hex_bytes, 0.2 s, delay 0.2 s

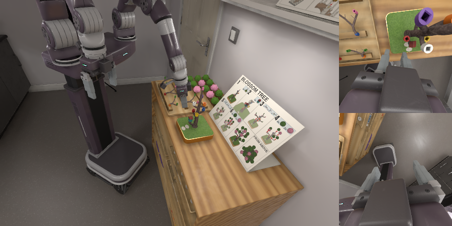R -222 356 544, 0 100 0, -48 0 -88, 94. L 113 543 730, 25 97 0, -2 1 -100, 34. Base. Camera 701, 4 65 76, 100 -6 0

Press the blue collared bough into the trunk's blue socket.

8008008008008008000007F36E58777676A1923AEF800800800
